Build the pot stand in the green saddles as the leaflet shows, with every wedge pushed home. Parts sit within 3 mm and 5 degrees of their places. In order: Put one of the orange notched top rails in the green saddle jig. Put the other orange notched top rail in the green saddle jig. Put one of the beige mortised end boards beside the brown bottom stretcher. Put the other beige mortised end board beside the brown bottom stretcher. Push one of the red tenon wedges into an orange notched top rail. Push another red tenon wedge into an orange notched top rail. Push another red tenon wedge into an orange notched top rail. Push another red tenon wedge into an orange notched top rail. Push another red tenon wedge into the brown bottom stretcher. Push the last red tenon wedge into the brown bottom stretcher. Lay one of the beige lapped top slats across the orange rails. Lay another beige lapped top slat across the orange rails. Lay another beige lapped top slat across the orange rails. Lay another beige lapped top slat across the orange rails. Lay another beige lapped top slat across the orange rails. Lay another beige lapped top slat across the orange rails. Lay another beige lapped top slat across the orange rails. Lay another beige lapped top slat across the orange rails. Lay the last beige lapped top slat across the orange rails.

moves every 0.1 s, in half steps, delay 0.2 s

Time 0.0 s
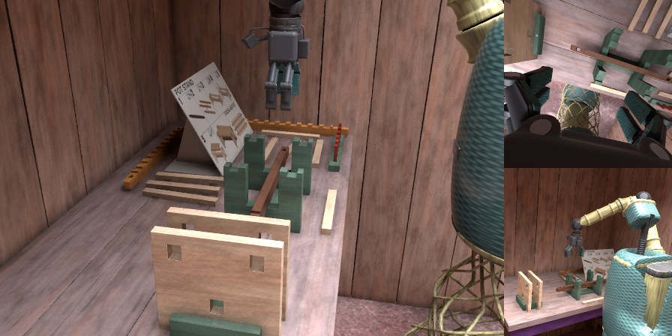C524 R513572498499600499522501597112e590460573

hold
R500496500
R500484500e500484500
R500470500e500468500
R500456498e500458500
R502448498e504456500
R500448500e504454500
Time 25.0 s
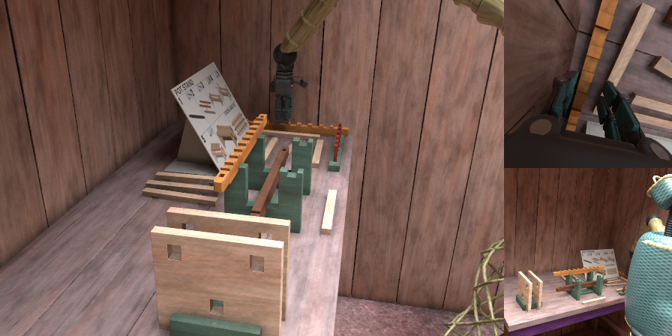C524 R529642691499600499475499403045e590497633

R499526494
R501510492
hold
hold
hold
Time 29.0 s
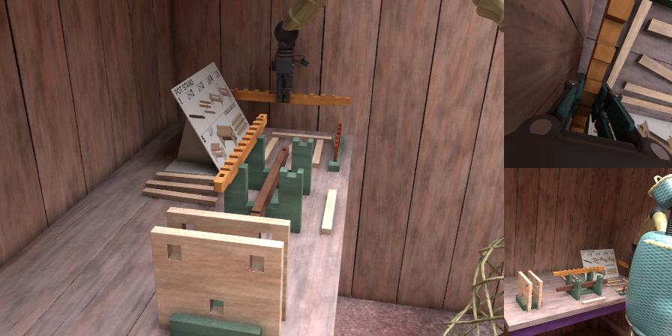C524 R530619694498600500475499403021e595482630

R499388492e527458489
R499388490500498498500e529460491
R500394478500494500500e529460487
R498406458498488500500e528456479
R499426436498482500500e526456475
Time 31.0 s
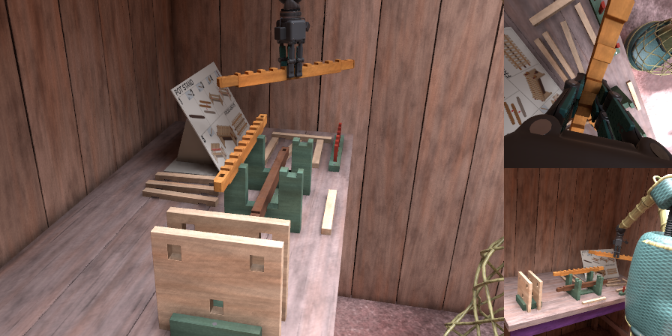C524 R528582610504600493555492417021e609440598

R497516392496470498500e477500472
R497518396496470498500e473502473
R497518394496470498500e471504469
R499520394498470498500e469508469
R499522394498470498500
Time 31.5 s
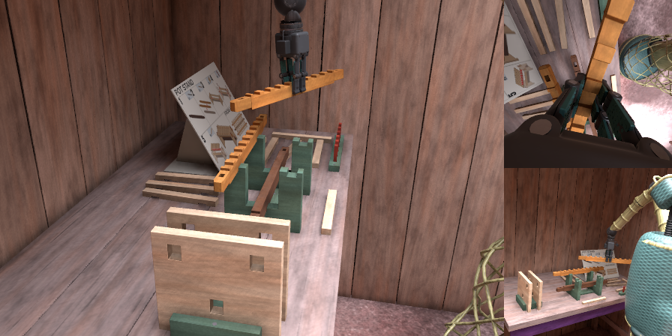C524 R528586584507599493575490434021e604439590

R497524394498470498500
R498528398498472496500e456516462
R498534398498472496500
R498540400496472498500
R499550408496474498500
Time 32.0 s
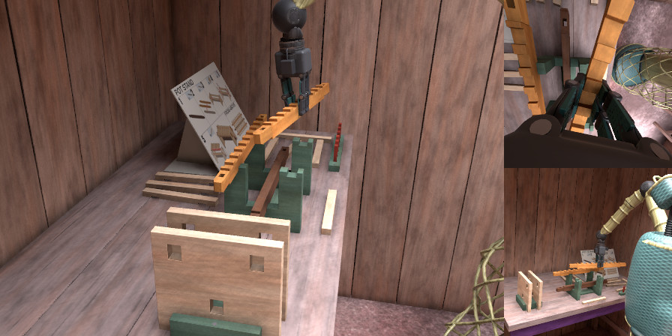C524 R527594556512599494590487458021e594442579

R498556422498478498500e446538461
R499554448498486500500e455536472
R499542474498492500500e468528485
R501520494e486514497
R500504500e496504502
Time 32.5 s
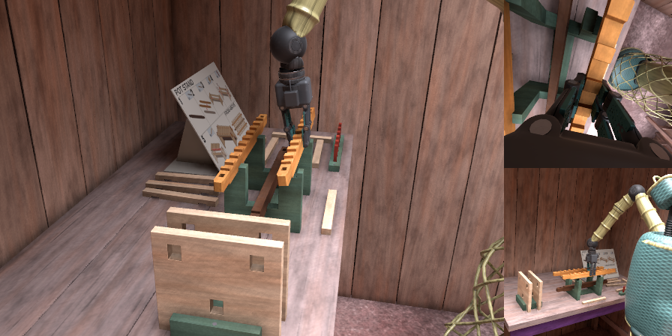C524 R527608536514599495596485477021e578451566

Re500500502
hold
hold
hold
R502494498
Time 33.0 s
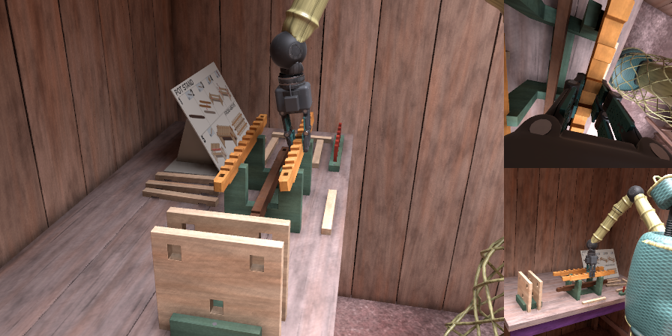C524 R527609535514599495596485477021e578452567

R500492496
R500494498
hold
hold
hold
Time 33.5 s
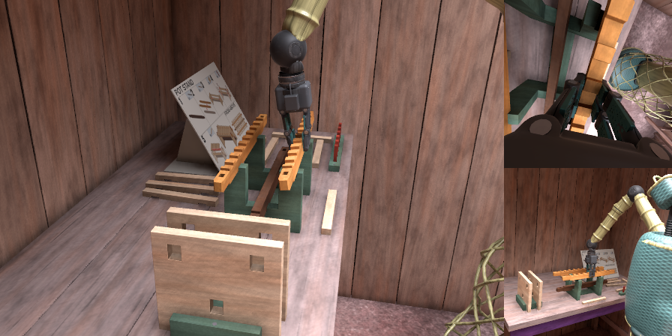C524 R527608535514599495596485477021e578451566

R500502500
R498506500
R498508500
R500510500
R498506500500500502500
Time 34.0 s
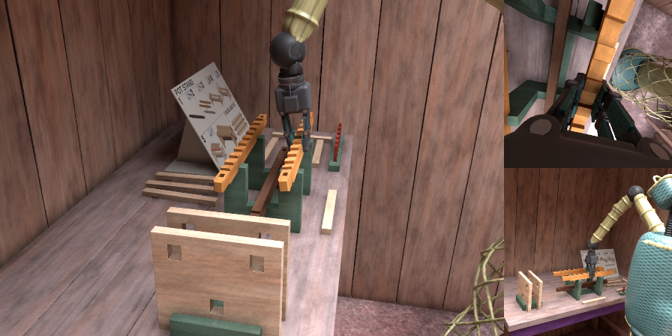C524 R526610535514599495596485477021e577452566

R494502501
R496504500503500506500
R500506500503500514500
R502506500504500520500
R502506500504500520500
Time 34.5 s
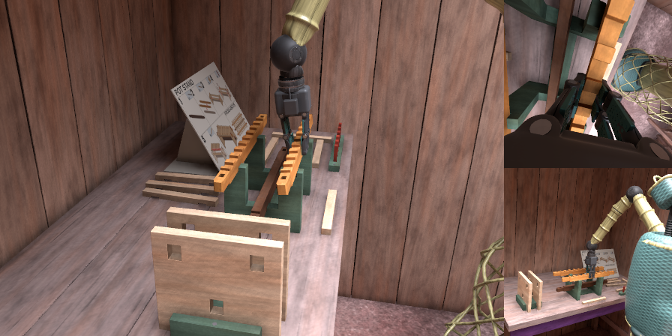C524 R526612536509600496597490477022e577451563

R502506500503500514500
R502506500
hold
hold
R500502498500500500500
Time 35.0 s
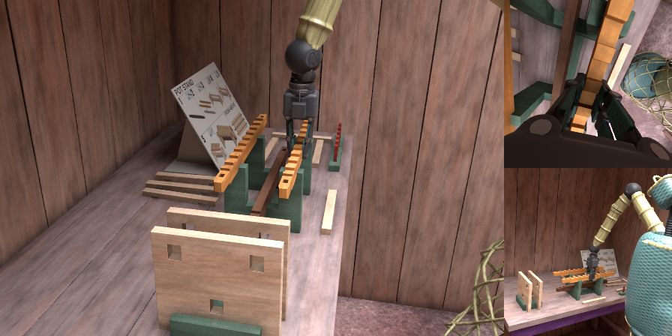C524 R527613535499600499597501477022e578449555

hold
R500498500
R500498500
hold
hold
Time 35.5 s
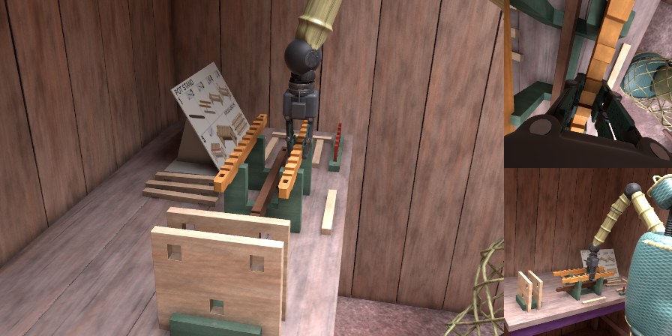C524 R527613536499600499597500477021e578449555

hold
R500500500500500500523
hold
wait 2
R502486498
R502462498
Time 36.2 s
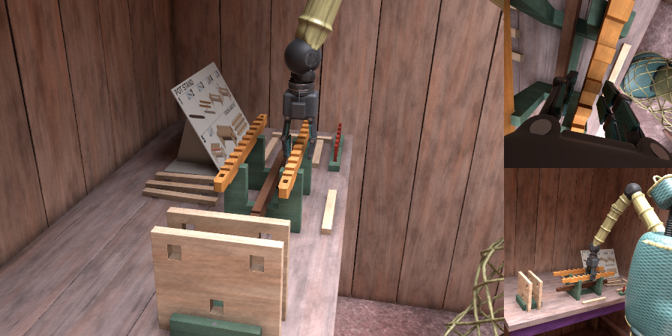C524 R527613536499600499597500476045e578449555

R497442492500496500500
R492434479500492500500
R484438459500482500500e528476503
R473448436500472500500e514488499
R466458423502466498500e499500490
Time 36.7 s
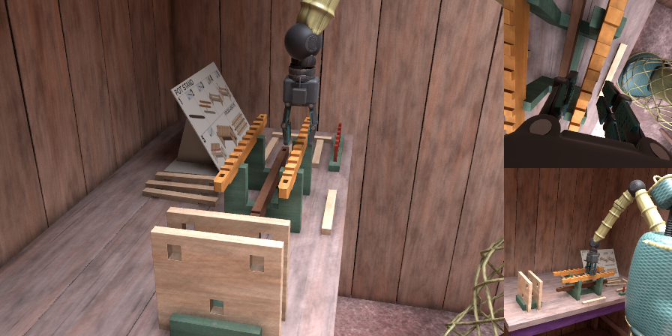C524 R526601532499600499598501481045e586441556

R464466419502464498500
R463472417500462500500
R466476419498462500500
R466480419498464500500e476520486
R466484419500464500500e472522485
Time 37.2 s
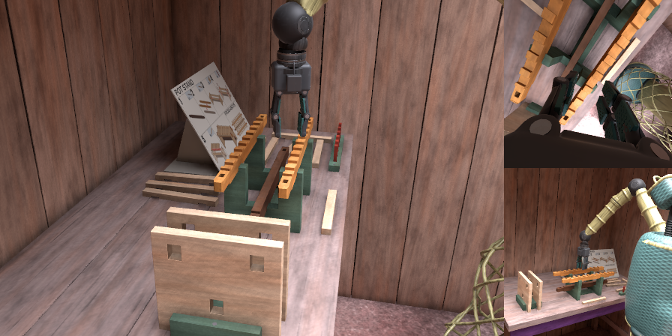C524 R517590512500600500599500514045e584443552

R466484419500464500500
R466484419498464500500
R466484419498464500500
R466488419500464500500e469532475
R466490419500462502500
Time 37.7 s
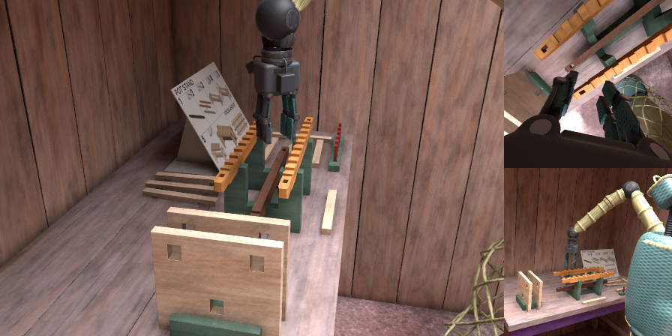C524 R508586492500600499590500543045e578448547

R466492419498464502500
R466492419498464500500
R466494421500464500500e467542467
R466500419500462500500e466546465
R466504419498464502500e468546459
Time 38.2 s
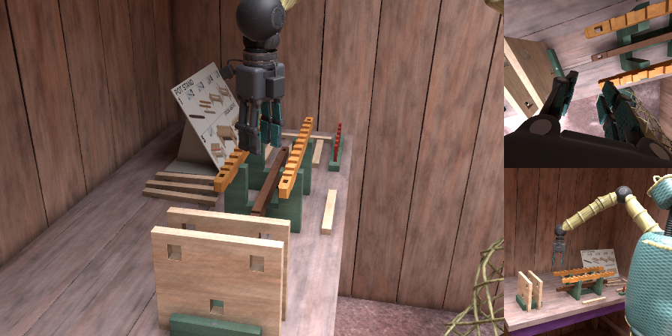C524 R499583470500600500570500571045e570457538

R467508417498464502500e469550455
R467514417500464502500e469556451
R468530423500466500500e467562449
R469548431498468500500e469566449
R477558448498474502500e474562458
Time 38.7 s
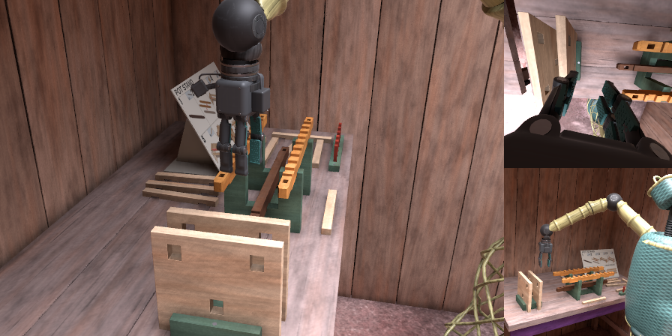C524 R490584448500600500542500591045e561471526

R489556469500486502500e481548474
R497540488
R500520498
R500504500498500502500
R502498500
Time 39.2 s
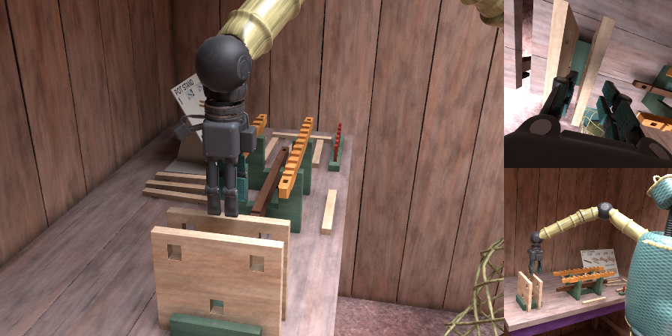C524 R485598436500600500524500597045e554486516

hold
R500508500
R500522500
R500536500
R500544500
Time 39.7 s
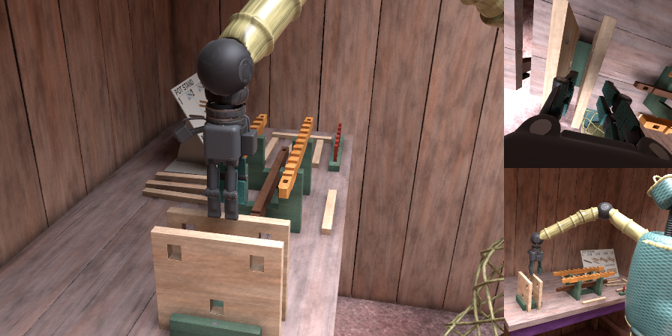C524 R485598436499600500524500597045e554485517

R500544500
R500536500
R500522500
R500510500
hold
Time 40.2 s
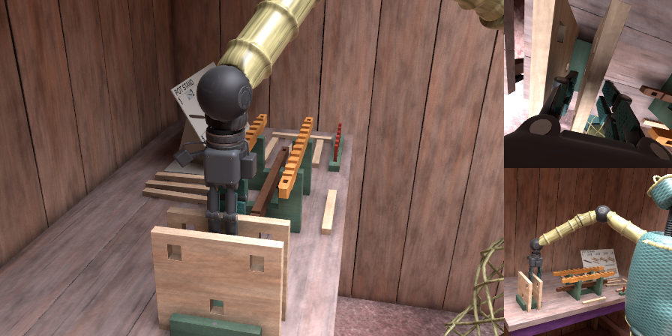C524 R484610436500600500524500597045e552491514

hold
R500500502500500500460
R500500502500500500460
R500500500500500500460
hold
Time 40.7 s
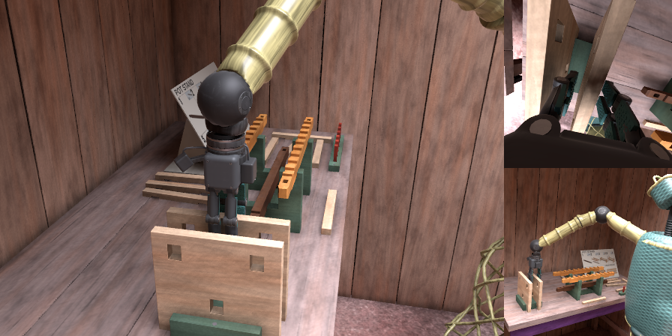C524 R484610436499600500524500597040e552492514

R500494500
R500470500e503486512
R500440500e510470517
R502408502e518452518
R505392508e522442522
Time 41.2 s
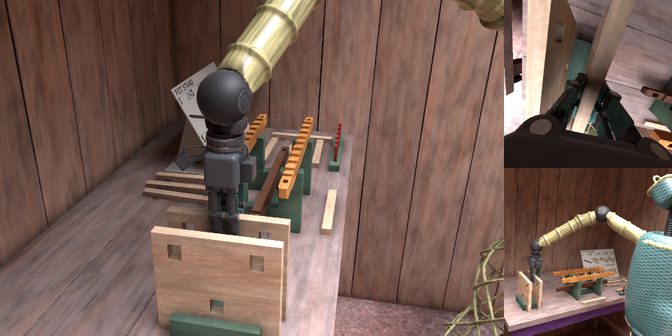C524 R484609436500600500524500597020e552491515

R506388519e525436532
R509392533e528436541
R513400551
R517408567
R520424580
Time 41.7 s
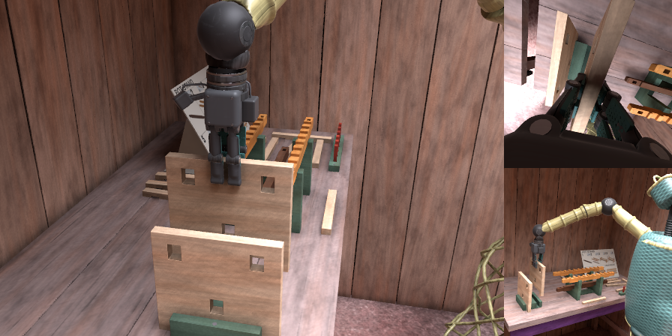C524 R486580442499600500524500597020e560472526

R523436590e531448585
R524448598
R524458602
R527468606e535464589
R527474608e536472593
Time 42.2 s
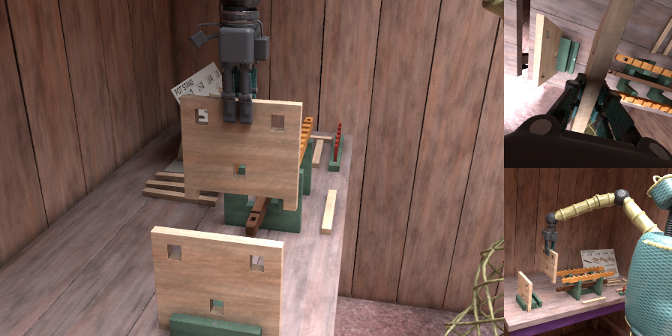C524 R491563462499600499524501597020e568460543

R527478608e537476591
R527484610e541480588
R529486610e541484588
R529486610
R529488610
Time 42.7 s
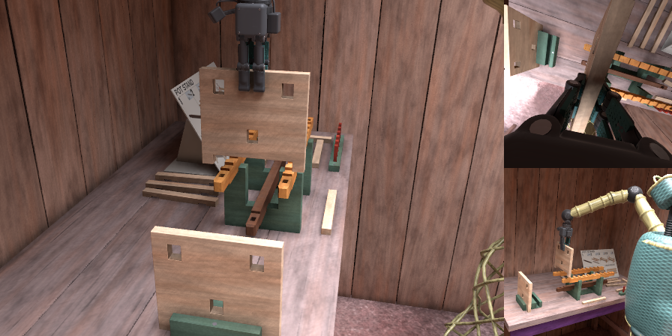C524 R499557494499600499523501597020e580451572

R529490608e547496584
R529488610e549500587
R527490610e551502585
R527490608e552504581
R529492608e554508579
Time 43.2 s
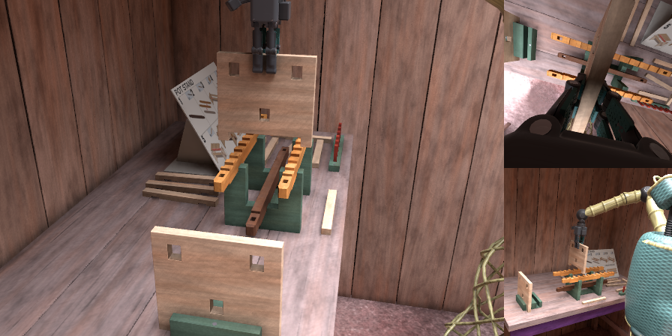C524 R506555523499600499524501597020e593450595

R529492606e556510577
R527492610e558514575
R527494610e560518572
R527496608e559522570
R529496608e559524570
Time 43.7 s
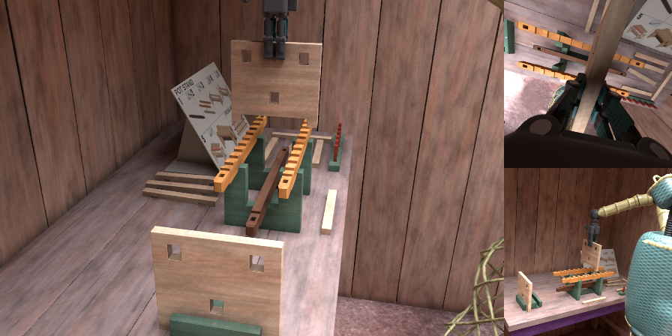C524 R512554549499600499523501597020e605452612

R529498608e559526566
R529502608e559530562
R527506608e558536560
R527512606e556540559
R526520602e552542555
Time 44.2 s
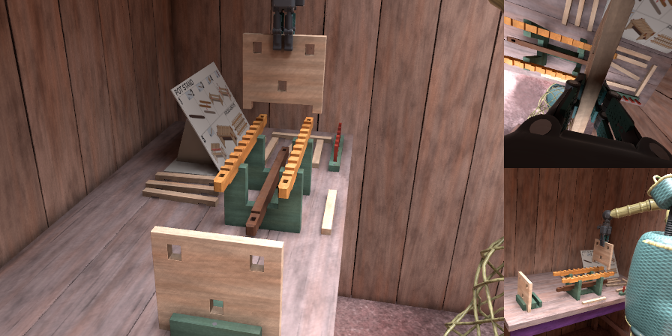C524 R520554579499600499523501597020e622459631

R522534582
R518548560
R509568531e500532520
R503584508e479530512
R500600500e467530507
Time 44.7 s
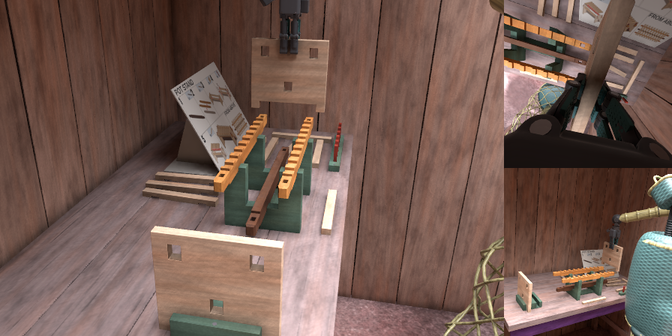C524 R526564604499600499524501597020e633472645

R500606498e462530504
R502608498e460532502
R504602498e460532500
R504584498e466526499
R502560498e474520499
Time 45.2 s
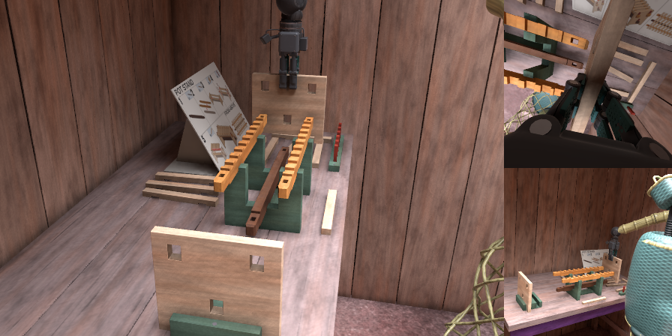C524 R526593604499600500524500597020e623480647

R500530498
hold
hold
hold
hold
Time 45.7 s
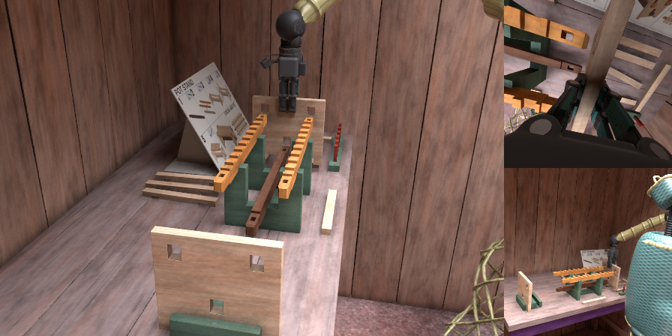C524 R526604604499600500524500597020e619483646

hold
hold
R502496496
hold
hold
hold
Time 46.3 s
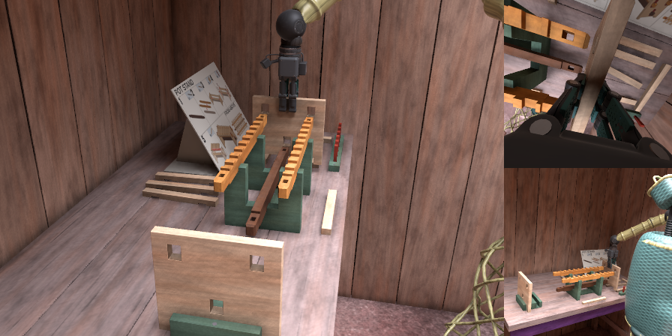C524 R526604604499600500524500597020e619483646

R499496494
R497498490
R497504490
R499510494
R500518498
R502526498
